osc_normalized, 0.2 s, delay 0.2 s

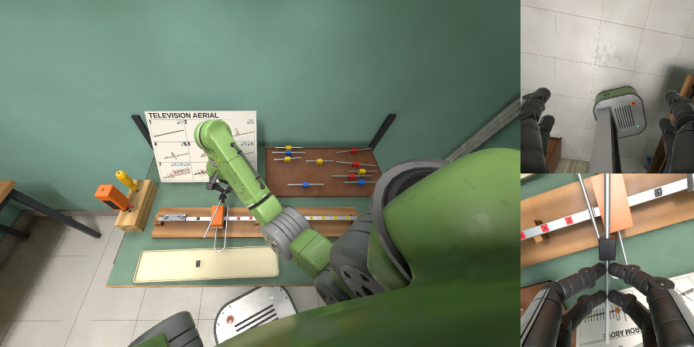R 493 -80 130, 0 0 -100, 63 77 0, 0, tips 18 -8 146, 18 9 146, -18 8 146, -18 -8 145. L 20 541 134, 0 0 -100, 96 -28 0, 126, tips 18 74 147, 18 -74 147, -18 -74 147, -18 74 147. Base. Head -25 55. Camera 97 -29 756, 52 -24 -82, -42 -91 0

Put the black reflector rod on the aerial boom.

[0.005, 0.262, -0.090, -0.004, -0.002, 0.154, 1.00, 0.000, 0.000, 0.000, 0.000, 0.000, 0.000, 0.000, 0.000, 0.000, 0.000, 0.000, 0.000, 0.001, 0.003, -0.002, 0.000, 0.000, 0.000, -1.00, 0.000, 0.000, 0.000, 0.000, 0.000, 0.000, 0.000, 0.000, 0.000, 0.000, 0.000, 0.000, 0.000, 0.000, 0.000, 0.000, 0.000]
